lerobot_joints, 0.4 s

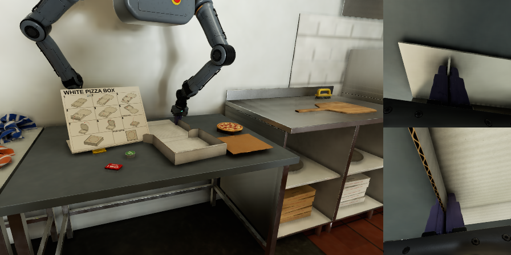R joints -39 7 -8 95 6 -34 13, 210 -255 19, 38 -4 -92, 12 99 1, 7. L joints 54 36 -124 77 -49 -2 -49, 229 303 37, -40 2 -91, -5 -100 0, 7. Torso joints 681. Base. Camera -1005 527 461, 76 -57 -31, -59 -81 2
{"right_j1.pos": -38.7, "right_j2.pos": 7.4, "right_j3.pos": -7.6, "right_j4.pos": 94.7, "right_j5.pos": 6.3, "right_j6.pos": -33.5, "right_j7.pos": 13.3, "right_grip.pos": 7, "left_j1.pos": 54.5, "left_j2.pos": 35.9, "left_j3.pos": -124.2, "left_j4.pos": 77.0, "left_j5.pos": -49.0, "left_j6.pos": -1.7, "left_j7.pos": -48.5, "left_grip.pos": 8, "t1.pos": 681.1, "forward.pos": 0.0, "left.pos": 0.0, "turn_left.pos": 0.0}

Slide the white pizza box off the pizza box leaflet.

{"right_j1.pos": -37.9, "right_j2.pos": 6.3, "right_j3.pos": -8.8, "right_j4.pos": 93.3, "right_j5.pos": 8.8, "right_j6.pos": -33.6, "right_j7.pos": 12.2, "right_grip.pos": 1, "left_j1.pos": 54.4, "left_j2.pos": 35.7, "left_j3.pos": -121.8, "left_j4.pos": 74.1, "left_j5.pos": -51.9, "left_j6.pos": -1.3, "left_j7.pos": -53.6, "left_grip.pos": 0, "t1.pos": 680.1, "forward.pos": -0.1, "left.pos": 0.0, "turn_left.pos": 0.0}
